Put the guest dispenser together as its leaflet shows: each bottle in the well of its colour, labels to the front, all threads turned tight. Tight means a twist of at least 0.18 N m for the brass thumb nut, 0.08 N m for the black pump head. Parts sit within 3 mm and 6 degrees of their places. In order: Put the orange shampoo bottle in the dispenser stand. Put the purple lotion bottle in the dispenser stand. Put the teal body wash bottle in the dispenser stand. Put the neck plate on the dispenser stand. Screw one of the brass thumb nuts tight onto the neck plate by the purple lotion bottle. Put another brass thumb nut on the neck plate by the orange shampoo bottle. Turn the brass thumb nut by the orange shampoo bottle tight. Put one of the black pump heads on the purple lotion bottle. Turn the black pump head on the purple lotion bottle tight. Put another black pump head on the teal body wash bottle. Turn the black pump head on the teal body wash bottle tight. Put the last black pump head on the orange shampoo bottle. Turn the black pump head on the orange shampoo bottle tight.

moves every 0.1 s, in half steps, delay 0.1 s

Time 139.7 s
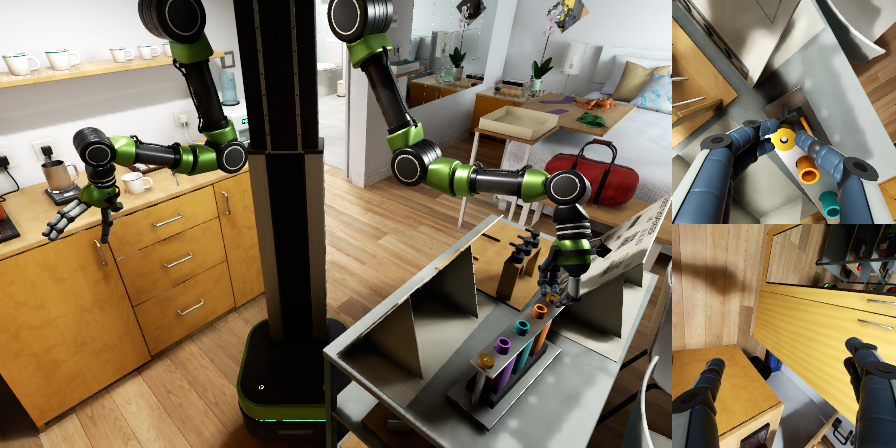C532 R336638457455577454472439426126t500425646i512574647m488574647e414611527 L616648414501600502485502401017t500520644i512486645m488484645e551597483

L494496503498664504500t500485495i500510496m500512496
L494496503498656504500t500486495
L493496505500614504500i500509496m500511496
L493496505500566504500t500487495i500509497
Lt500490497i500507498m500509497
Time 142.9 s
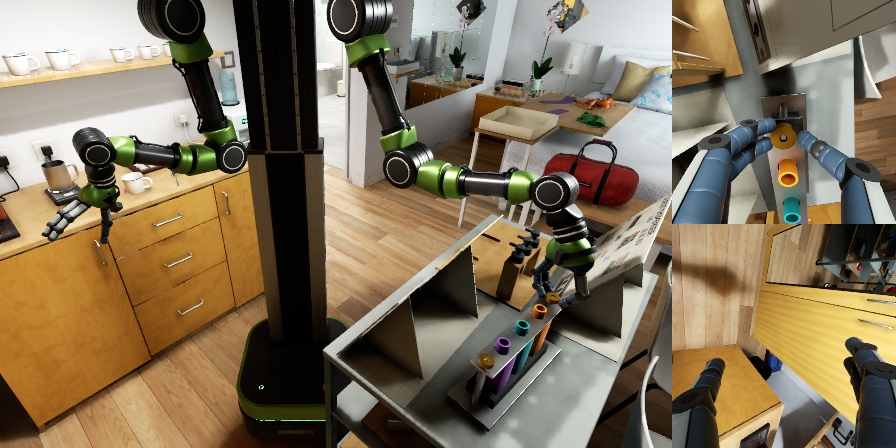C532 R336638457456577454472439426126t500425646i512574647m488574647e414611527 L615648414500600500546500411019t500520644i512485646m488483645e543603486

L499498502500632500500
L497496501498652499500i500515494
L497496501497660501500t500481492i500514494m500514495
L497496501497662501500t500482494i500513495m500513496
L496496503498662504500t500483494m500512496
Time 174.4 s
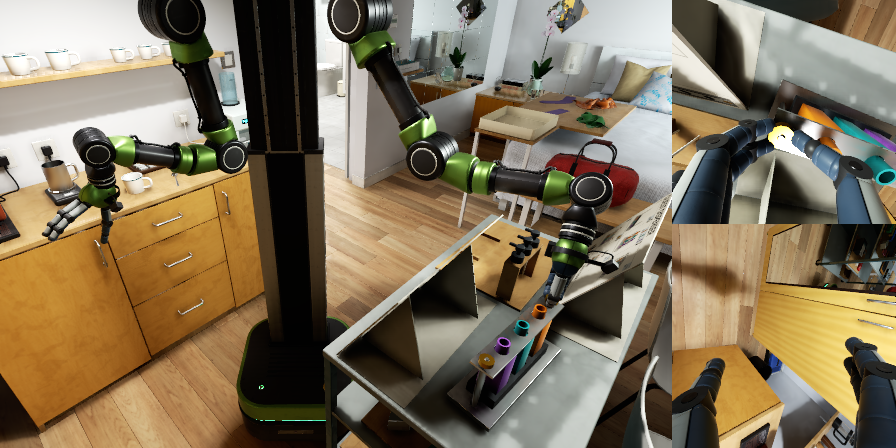C532 R336638457456577454472439426126t500425646i512574647m488574647e414611527 L615650413500600500436500423016t500516644i512482646m488484645e558592479

L499494502497556501500
L499494502
L499494502500514500500
hold
hold
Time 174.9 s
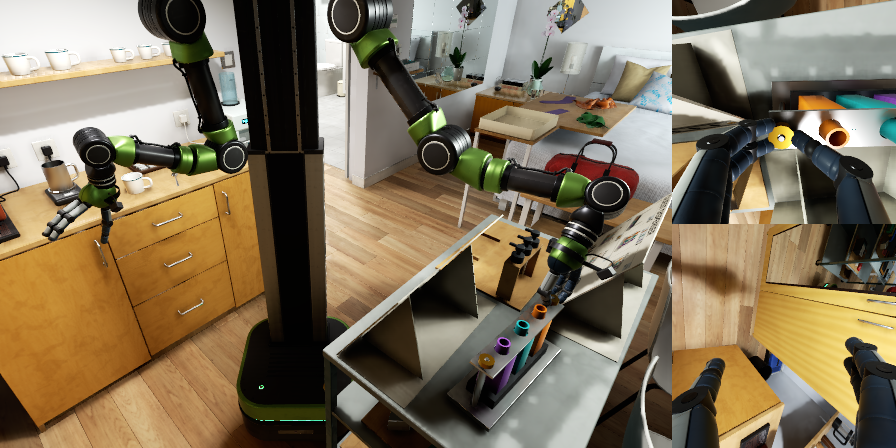C532 R336638457456577454472439426126t500425646i512574647m488574647e414611527 L615650414500600500416500446016t500516644i512482646m488484645e561588476

hold
Lt500482492i500515494m500513495
L501492503498494499500t500494498i500505499m500505499
L502492501498458499500t500501500i500499500m500499500
L502492501498416499500t500502500i500498500m500498500
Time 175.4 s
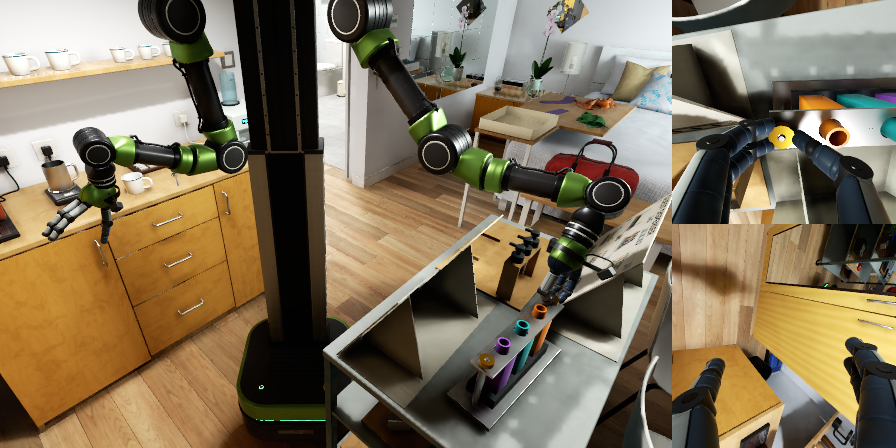C532 R336638457455577454472439426126t500425646i512574647m488574647e414611527 L615649414500600500419500442018t500518645i512482646m488483646e561589476

L502494501500382500500t500502500i500497500m500497500
L499496502500366500500i500497500
L499498502497360501500t500500499i500498500
L497498501498358499500
L497498501496358498500
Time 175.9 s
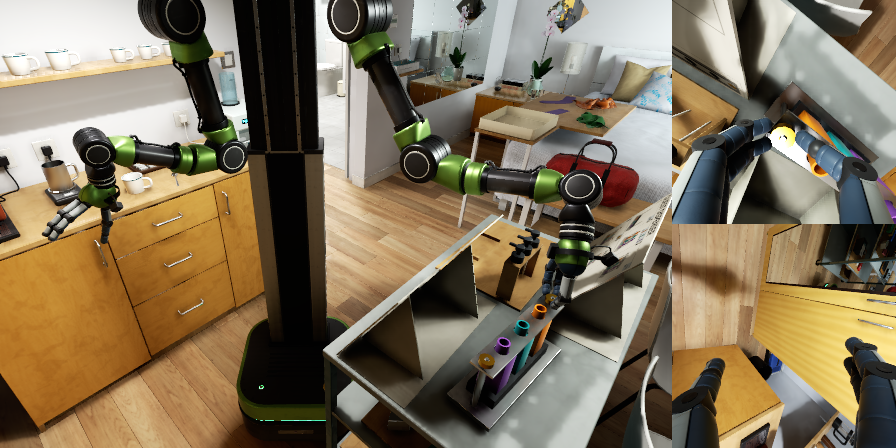C532 R336638457455577454472439426126t500425646i512574647m488574647e414611527 L616649414500600501492501400024t500521645i512479646m488480646e549599484

L497498501496364498500t500502501i500503501m500502501
L497496501496402498500t500502501i500504501m500503501
Li500504500m500503501
Lt500500501i500501500m500501500
L499498502501498498500t500489497i500507497m500508497
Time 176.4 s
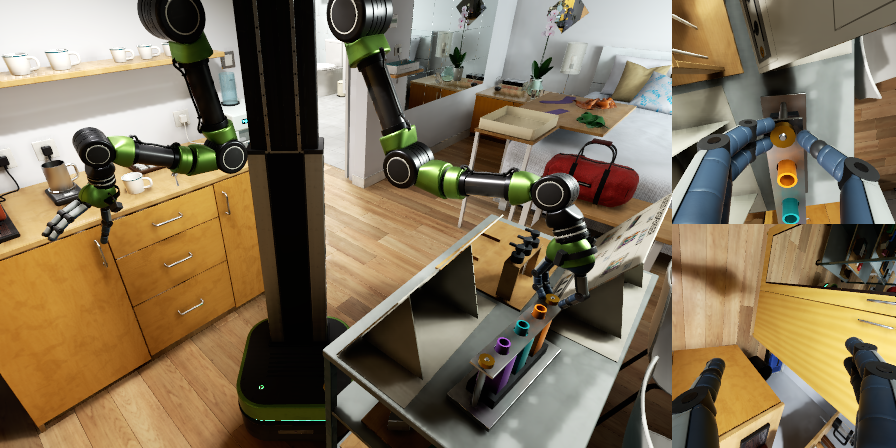C532 R336638457456577454472439426126t500425646i512574647m488574647e414611527 L615649414500600500552500414024t500523646i512482647m488481647e543603486

L500498500500524500500t500479492i500515494m500516494
L498498499500548500500t500474487i500521491m500521491
L497498501498568499500t500482491i500515494m500516493
L497496501498576499500t500486494i500513495m500514494
L496496503498580499500t500484493i500515494m500516494
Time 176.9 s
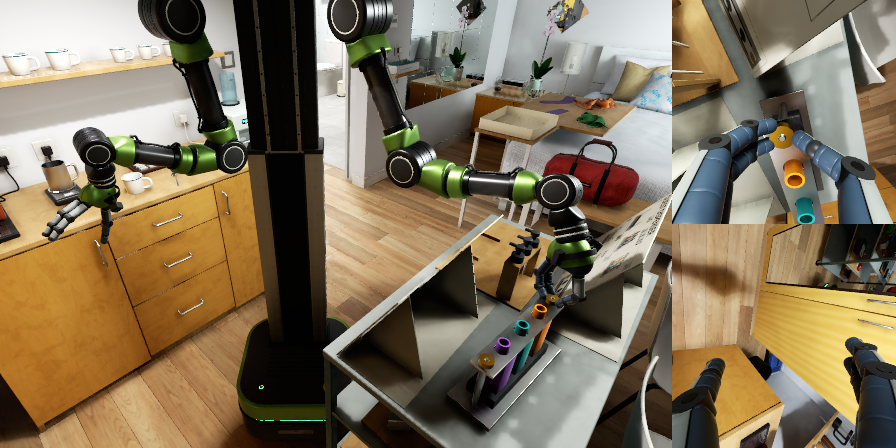C532 R336638457456577454472439426126t500425646i512574647m488574647e414611527 L615649414500600500524500403016t500518644i512484646m488484646e545601486

L497496501498580499500t500481491i500517493m500517493
L497496501498580499500t500478489i500519492m500519492
L497496501499582502500
L499496502499582502500
L499496502499580502500
